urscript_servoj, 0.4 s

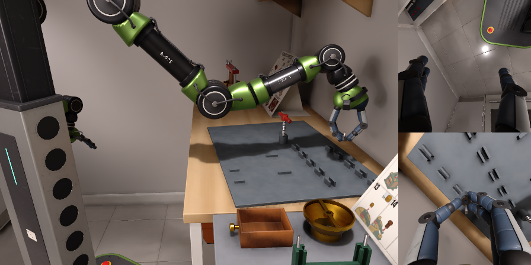R joints 58 37 77 -18 -78 -154, 395 -787 992, -1 0 -100, -7 100 0, 7, tips 0 -13 145, 12 12 146, -12 11 146. L joints 0 -43 129 0 -109 0, 191 220 796, 30 0 -95, -95 0 -30, 126, tips 0 75 145, 12 -74 147, -12 -74 147. Torso joints 651. Base. Camera -540 -854 1339, 79 49 -36, 52 -86 -4
servoj([1.0092, 0.6384, 1.3434, -0.3217, -1.3529, -2.6883]) # right
rq_move(240) # right
set_thumb([0.000, -0.013, 0.145]) # right
set_index([0.012, 0.012, 0.146]) # right
set_middle([-0.012, 0.011, 0.146]) # right
servoj([-0.0029, -0.7481, 2.2475, -0.0018, -1.8942, 0.0007]) # left
rq_move(0) # left
set_thumb([0.000, 0.075, 0.145]) # left
set_index([0.012, -0.074, 0.147]) # left
set_middle([-0.012, -0.074, 0.147]) # left
set_torso([0.651])
set_base([0.000, 0.000, 0.0000])

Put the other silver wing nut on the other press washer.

servoj([0.8774, 0.7628, 1.2911, -0.3202, -1.4240, -2.6976]) # right
rq_move(255) # right
set_thumb([0.000, -0.007, 0.143]) # right
set_index([0.012, 0.006, 0.144]) # right
set_middle([-0.012, 0.005, 0.145]) # right
set_base([0.000, 0.000, 0.0001])
